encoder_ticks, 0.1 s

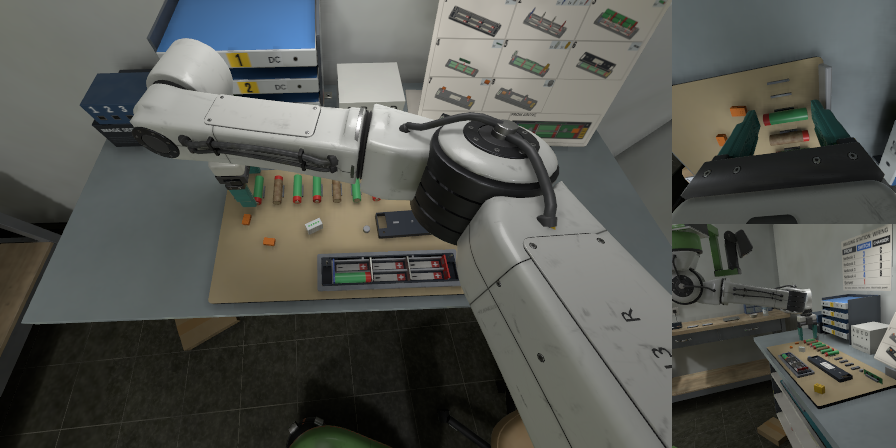R joints -16 75 -89 82 75 -89 167, 721 473 40, 0 0 -100, 94 35 0, 72. Torso joints 433. Base. Head 18 65. Camera 500 214 472, 40 13 -91, 31 -95 0
1868,2903,1038,2979,2903,1033,3951,72,433,0,0,2048,2255,2787

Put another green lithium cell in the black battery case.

1867,2897,1035,2978,2897,1037,3950,73,433,0,0,2048,2254,2787
